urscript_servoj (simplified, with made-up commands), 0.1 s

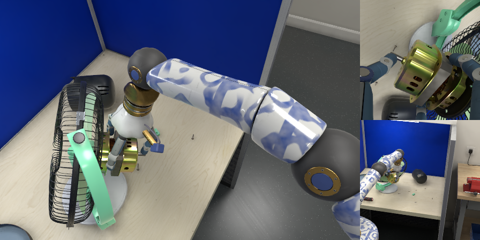R joints -65 58 27 42 -6 71 -48, 161 666 190, -25 25 -94, -56 75 35, 95, tips 0 -49 151, 48 31 148, -50 32 148. Torso joints 469. Camera -73 364 775, 51 31 -80, 48 -88 -3
servoj([-1.1367, 1.0148, 0.4789, 0.7405, -0.1072, 1.2337, -0.8302])
rq_move(85)
set_thumb([0.000, -0.049, 0.151])
set_index([0.048, 0.031, 0.148])
set_middle([-0.050, 0.032, 0.148])
set_torso([0.469])

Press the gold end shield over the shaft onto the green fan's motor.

servoj([-1.1371, 1.0146, 0.4803, 0.7409, -0.1060, 1.2308, -0.8303])
rq_move(3)
set_thumb([0.000, -0.080, 0.145])
set_index([0.068, 0.044, 0.143])
set_middle([-0.070, 0.045, 0.142])
